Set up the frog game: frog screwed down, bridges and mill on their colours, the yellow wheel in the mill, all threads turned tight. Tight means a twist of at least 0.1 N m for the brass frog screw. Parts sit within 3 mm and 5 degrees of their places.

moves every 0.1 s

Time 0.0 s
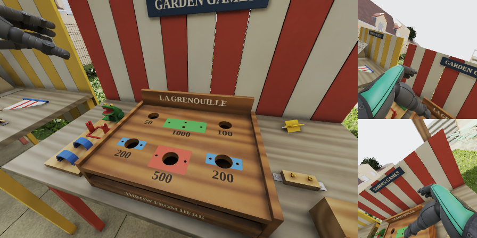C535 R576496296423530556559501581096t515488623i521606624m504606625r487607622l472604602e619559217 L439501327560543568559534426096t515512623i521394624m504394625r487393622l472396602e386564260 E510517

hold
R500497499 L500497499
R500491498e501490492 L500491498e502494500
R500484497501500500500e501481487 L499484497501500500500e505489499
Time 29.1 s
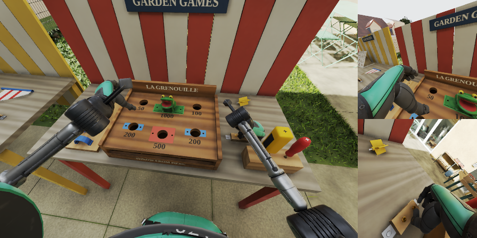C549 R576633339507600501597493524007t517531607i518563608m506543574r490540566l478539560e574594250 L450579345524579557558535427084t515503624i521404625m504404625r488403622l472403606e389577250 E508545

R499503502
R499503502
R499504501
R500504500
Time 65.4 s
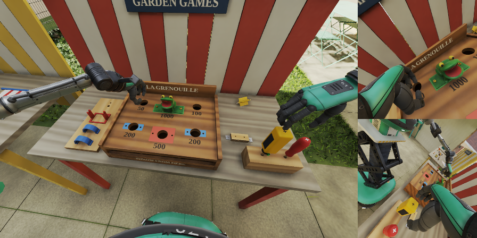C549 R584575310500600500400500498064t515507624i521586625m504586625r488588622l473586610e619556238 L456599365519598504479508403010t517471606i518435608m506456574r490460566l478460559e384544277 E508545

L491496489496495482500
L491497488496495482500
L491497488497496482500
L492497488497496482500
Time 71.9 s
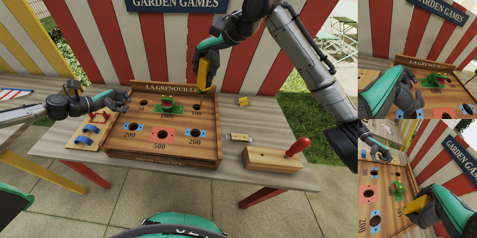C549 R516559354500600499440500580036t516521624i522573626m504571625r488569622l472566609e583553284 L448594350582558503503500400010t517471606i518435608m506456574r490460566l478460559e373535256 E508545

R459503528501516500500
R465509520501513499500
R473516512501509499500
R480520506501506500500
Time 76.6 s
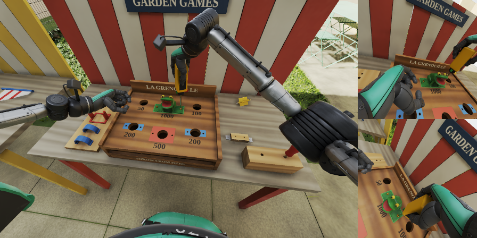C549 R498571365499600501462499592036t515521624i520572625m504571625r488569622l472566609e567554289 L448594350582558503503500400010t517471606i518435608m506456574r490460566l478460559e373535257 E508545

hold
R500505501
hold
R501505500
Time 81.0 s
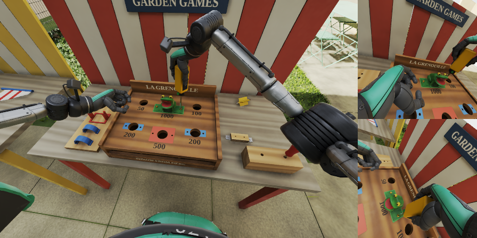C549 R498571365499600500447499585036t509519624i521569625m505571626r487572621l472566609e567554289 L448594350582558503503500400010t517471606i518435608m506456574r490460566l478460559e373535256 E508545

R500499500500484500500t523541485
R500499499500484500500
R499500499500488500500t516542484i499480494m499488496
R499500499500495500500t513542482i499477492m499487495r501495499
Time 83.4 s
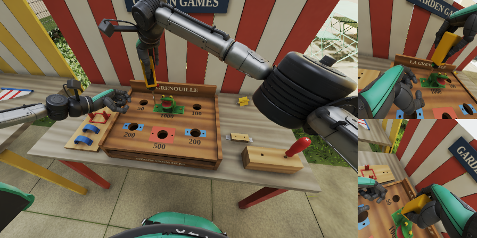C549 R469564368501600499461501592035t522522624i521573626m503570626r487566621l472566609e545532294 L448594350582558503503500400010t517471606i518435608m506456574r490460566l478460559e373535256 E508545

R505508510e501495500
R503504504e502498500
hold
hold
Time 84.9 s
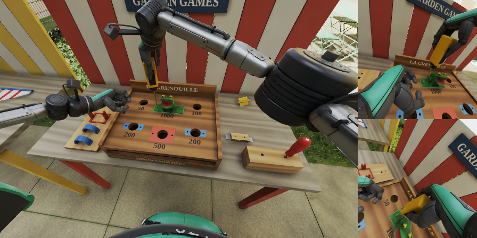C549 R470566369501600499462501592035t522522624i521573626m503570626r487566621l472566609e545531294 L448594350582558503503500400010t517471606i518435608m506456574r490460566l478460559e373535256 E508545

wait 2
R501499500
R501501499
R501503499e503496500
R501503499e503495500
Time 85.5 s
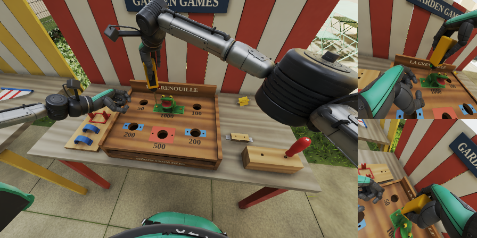C549 R470568369501600499462501592035t522522624i521573626m503570626r487566621l472566609e546530294 L448594350582558503503500400010t517471606i518435608m506456574r490460566l478460559e373535256 E508545

R501501500e503496499
R501501499e502496500
R501500499e502495500
R500500500e502495499
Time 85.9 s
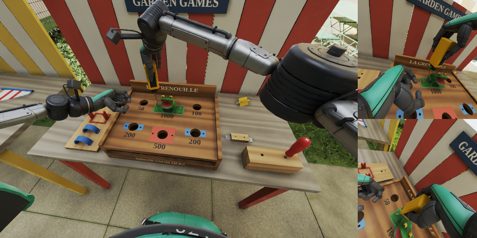C549 R470569369501600499462501592035t522522624i521573626m503570626r487566621l472566609e547529294 L448594350582558503503500400010t517471606i518435608m506456574r490460566l478460559e373535256 E508545

R500500500e500496500
R500500499
R500499499
hold
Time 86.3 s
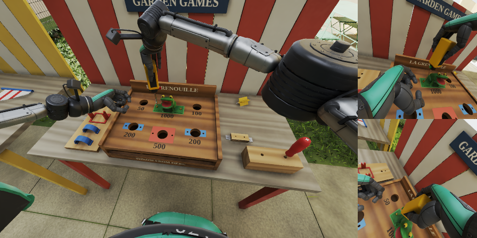C549 R470569369501600499462501592035t522522624i521573626m503570626r487566621l472566609e547527294 L448594350582558503503500400010t517471606i518435608m506456574r490460566l478460559e373535256 E508545

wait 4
R500498500
R499497501
hold
R499498500e500494499
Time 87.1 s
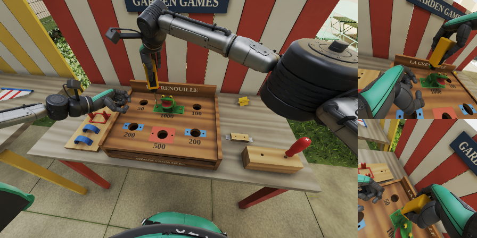C549 R470569369501600499461501592035t522522624i521573626m503570626r487566621l472566609e546527294 L448594350582558503503500400010t517471606i518435608m506456574r490460566l478460559e373535256 E508545

R500499500e501493499
R501499500
R501500500
R500501500
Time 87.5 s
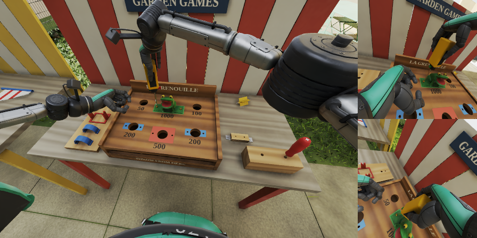C549 R470569369501600499462501592035t522522624i521573626m503570626r487566621l472566609e546526294 L448594350582558503503500400010t517471606i518435608m506456574r490460566l478460559e373535256 E508545

R500501500
R500500499
R500500499
hold
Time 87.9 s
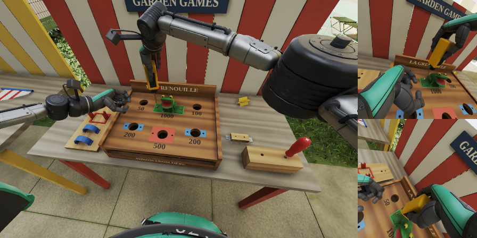C549 R470569370501600499462501592035t522522624i521573626m503570626r487566621l472566609e546526294 L448594350582558503503500400010t517471606i518435608m506456574r490460566l478460559e373535256 E508545

R500499500
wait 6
R501501500
R501502500
R501503499t498539484i500475492
R500504499
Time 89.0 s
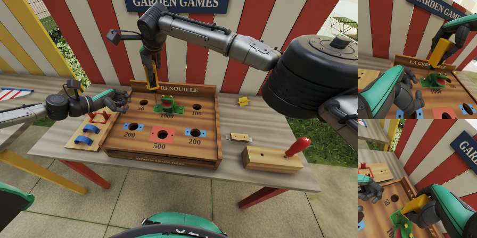C549 R470570370501600500461501592035t522522624i521573626m503570626r487566621l472566609e546526294 L448594350582558503503500400010t517471606i518435608m506456574r490460566l478460559e373535256 E508545

R500504500t498540483m500487495
Rt499542482i498474492
R500505500500501500500t499544481
Ri498474491
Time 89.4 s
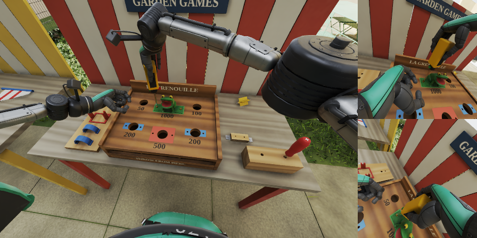C549 R470570370500600500462500592034t522522624i521572626m503570625r487566621l472566609e546526294 L448594350582558503503500400010t517471606i518435608m506456574r490460566l478460559e373535256 E508545

Ri499473491
hold
R501504501
R501504501499501500500
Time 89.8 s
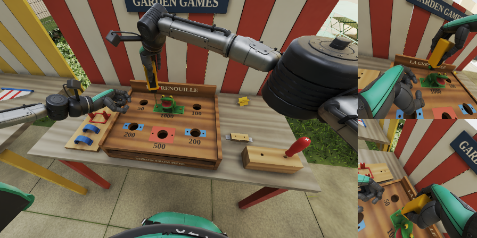C549 R470570370500600500462500593034t522522624i521572626m502570625r487566621l472566609e546527294 L448594350582558503503500400010t517471606i518435608m506456574r490460566l478460559e373535256 E508545

hold
hold
hold
R501505500
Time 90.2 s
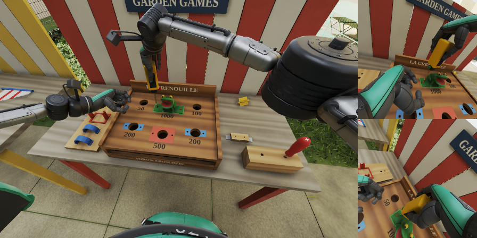C549 R470570370500600499463501593034t522522624i521572626m502570625r487566621l472566609e546527294 L448594350582558503503500400010t517471606i518435608m506456574r490460566l478460559e373535256 E508545

hold
R501504500500501500500
hold
R500505500
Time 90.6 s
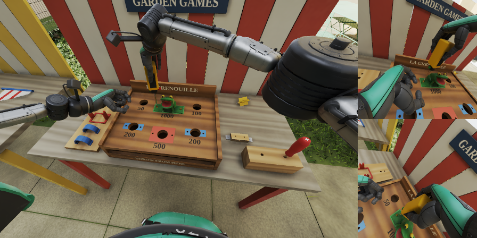C549 R470570370500600500463500593034t522522624i521572626m502570625r487566621l472566609e546527294 L448594350582558503503500400010t517471606i518435608m506456574r490460566l478460559e373535256 E508545

hold
hold
hold
R501504501500501499500
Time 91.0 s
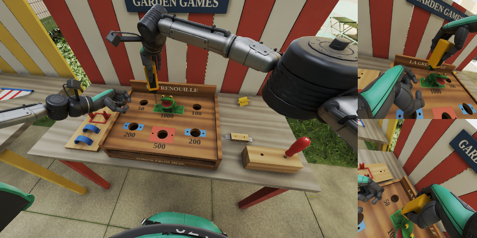C549 R470570370500600500463500593034t522522624i521572626m502570625r487566621l472566609e546527294 L448594350582558503503500400010t517471606i518435608m506456574r490460566l478460559e373535257 E508545

hold
R500505500
R500505500499501500500
hold
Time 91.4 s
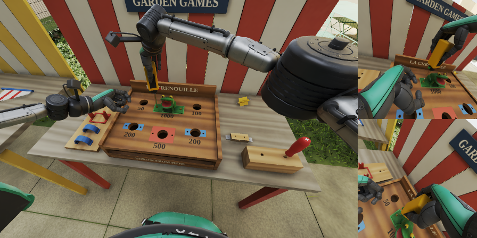C549 R470570370500600500464500593034t522522624i521572626m502570625r487566621l472566609e546527294 L448593350582558503503500400010t517471606i518435608m506456574r490460566l478460559e373535257 E508545

hold
hold
hold
hold
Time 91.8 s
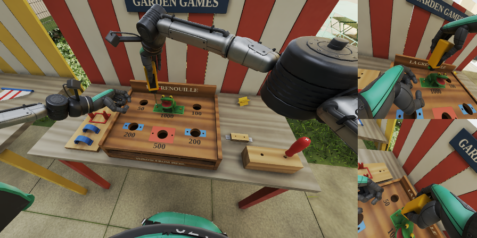C549 R470571370500600500465500594034t522522624i521572626m502570625r487566621l472566609e546527294 L448594350582558503503500400010t517471606i518435608m506456574r490460566l478460559e373535256 E508545

R501504500500501500500
hold
hold
R500505501
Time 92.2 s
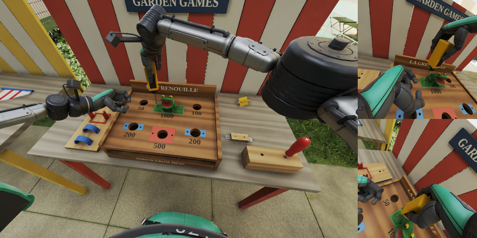C549 R470571370500600500465500594034t522522624i521572626m502570625r487566621l472566609e546527294 L448594350582558503503500400010t517471606i518435608m506456574r490460566l478460559e373535256 E508545

hold
hold
R501504500
hold
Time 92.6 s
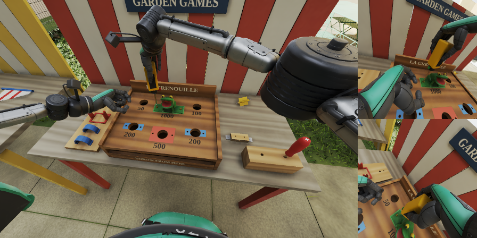C549 R470571370500600500465500594034t522522624i521572626m502570625r487566621l472566609e546527294 L448594350582558503503500400010t517471606i518435608m506456574r490460566l478460559e373535257 E508545

R501505501500501500500
hold
R501504500
R501504500499501499500
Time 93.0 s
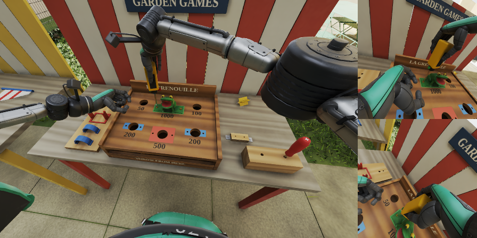C549 R470571370500600500466500594035t521522624i521572626m502570625r487567621l472566609e546527294 L448593350582558503503500400010t517471606i518435608m506456574r490460566l478460559e373535257 E508545

hold
R501505501
R501505501500501500500
R500499501500500500500
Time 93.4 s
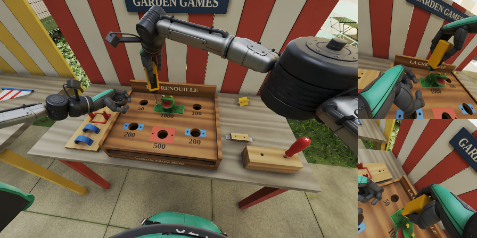C549 R469571370500600500466500594035t516521624i521571625m503572626r487569622l472566609e546527294 L448593350582558503503500400010t517471606i518435608m506456574r490460566l478460559e373535257 E508545

Rt507544480i499475492m501485495
Rt511545480i499477492
Rt516547480i499480493r500492498
hold
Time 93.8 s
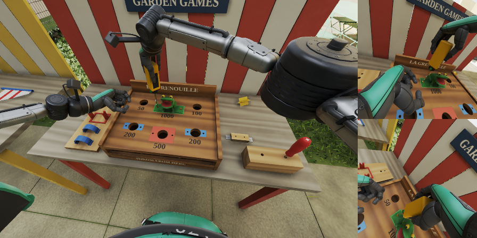C549 R469571369500600500464501593036t508520624i523567625m504573626r487571622l472566609e546527294 L448594350582557503503500400010t517471606i518435608m506456574r490460566l478460559e373535256 E508545

Rt520547480i497483494
R502499501500499500500t521546480
R502499501500493500500t522545481
R501500501500489500500
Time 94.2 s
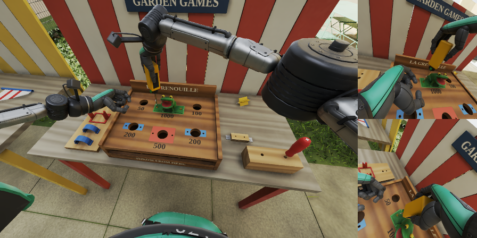C549 R470571369500600499458501591036t511520624i523569625m504573626r486568621l472566609e547528294 L448594350582557503503500400010t517471606i518435608m506456574r490460566l478460559e373535256 E508545

R501500501500487500500t519546480i497480494
R500500500500487500500t517547479i497478493
R499500500500487500500e501500500
R499500500500487500500t513545479i498475492
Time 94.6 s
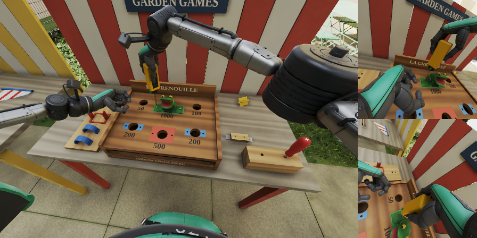C549 R470571369500600499439501579035t520522624i522572626m503572626r486566621l472566609e548529294 L448594350582558503503500400010t517471606i518435608m506456574r490460566l478460559e373535256 E508545

R499500500501487500500e499498500
R499500500500491500500t509543480r501498500
R499499500500497500500t507542481i499473491m500487496
R499498499t505541482
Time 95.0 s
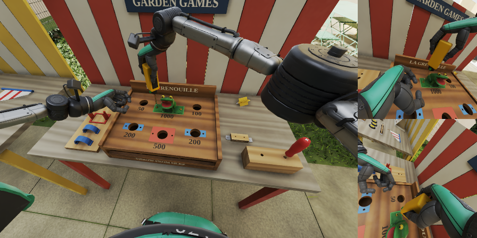C549 R470571370500600500428500569034t526522624i521573626m503570625r487564621l472566609e547529294 L448594350582558503503500400010t517471606i518435608m506456574r490460566l478460559e373535256 E508545

R499495499
R501489500t503540483i498474492m501489496r500498500
R502482500
R502476496500501500500t494539485i498475493m502488496r501496499
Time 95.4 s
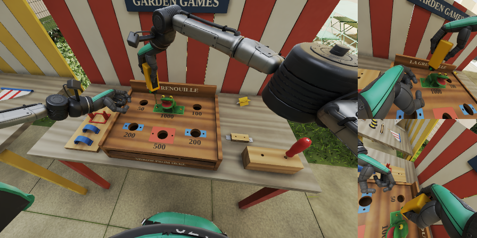C549 R470570369501600499428501569034t526522624i521573626m503570626r487564621l472566609e548528293 L448594350582557502503500400010t517471606i518435608m506456574r490460566l478460559e373535255 E508545

R500471488501500501500t494538485i499476492r501497499
R498477473500498500500t493535487m502489496r501499500
R495491461499496499500i500476493r501498500
R503495458499494500500r501497499
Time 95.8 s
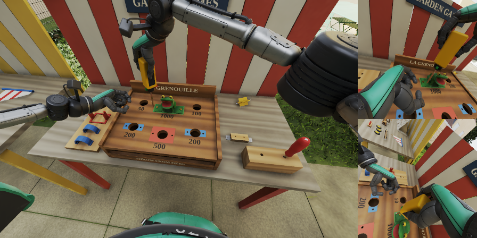C549 R469561360500600500426500567034t525522624i522573626m504571626r487564622l472566609e554525295 L448594350582558503503500400010t517471606i518435608m506456574r490460566l478460559e373535257 E508545

R519496460499492500500t496538485m501488496
R537496470499491500500t497539484i498476492
R549495482499490500500
R555496489499490500500t498541483i498474492m500487495r501495499e547506486
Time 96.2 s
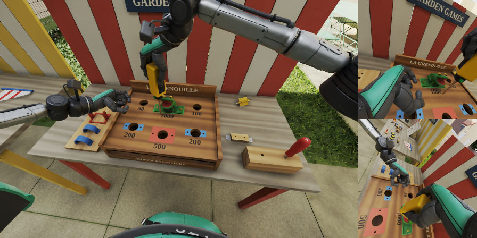C549 R482559347500600501418500557034t525522624i521573626m504571626r487564621l472566609e574527291 L448594350582557503503500400010t517471606i518435608m506456574r490460566l478460559e373535256 E508545

R555497491499491500500t498542482
R554498490499491500500t498542481i499473492m501486495
R554499487499490499500m501487495r500498499
R554501484499489499500r500499499
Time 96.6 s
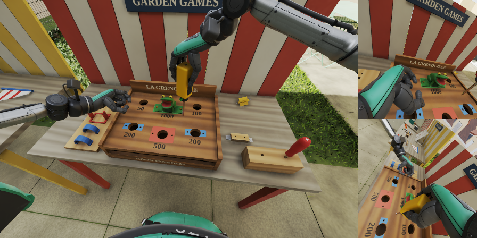C549 R505558342500600501411500545034t526523624i520573626m503570626r487563622l472566609e592530283 L448594350582558503503500400010t517471606i518435608m506456574r490460566l478460559e373535256 E508545

R554502482499489500500e536507473
R553502481499490500500t497541482i500472491r501496499e534505471
R553502481499490500500e531506470
R553502481499490500500e527504471
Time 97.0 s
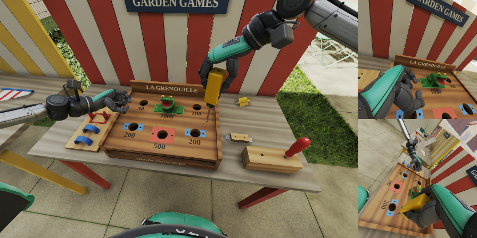C549 R528559335500600501405500531033t526524624i520574626m503570626r487563621l472566609e607534271 L448594350582558503503500400010t517471606i518435608m506456574r490460566l478460559e373535256 E508545

R553502481499489500500
R552502481499489500500r501498499
R552502481499490500500
R553503481499490499500
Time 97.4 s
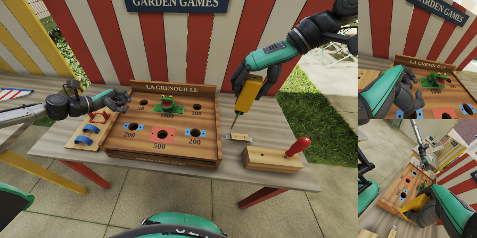C549 R550559327499600501401499516033t527524624i520574626m503570626r487564621l472566609e616535258 L448594350582558503503500400010t517471606i518435608m506456574r490460566l478460559e373535256 E508545

R553504480499489499500t497540483r501496499
R547508480499491500500e513498472
R538514480499493500500e511498473
R530520479499494500500
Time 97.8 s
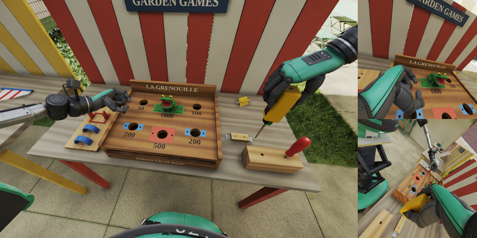C549 R569563318500600500400500504033t527524624i520574626m503570625r487563621l472566609e622534245 L448593350582558503503500400010t517471606i518435608m506456574r490460566l478460559e373535256 E508545

R523525479499496500500
R517524482500498500500
R512520485500498500500
R508512490r501498499
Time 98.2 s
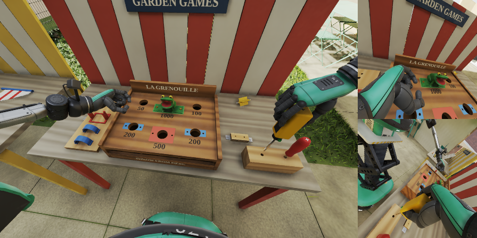C549 R577573311499600500400499499033t527524624i520574626m503570625r487563621l472566609e625535235 L448594350582558503503500400010t517471606i518435608m506456574r490460566l478460559e373535256 E508545

R503504496
hold
Rr501496499
R500499500
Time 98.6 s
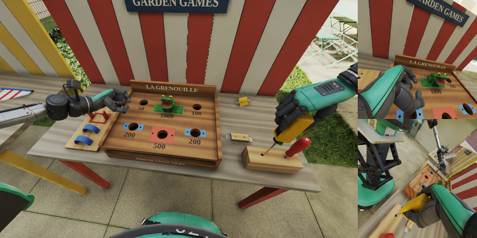C549 R578575310500600500400500498033t527524624i520574626m503570625r487563621l472566609e625535234 L448594350582558503503500400010t517471606i518435608m506456574r490460566l478460559e373535256 E508545

hold
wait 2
R500500500
R500502501
R500503502r500497499
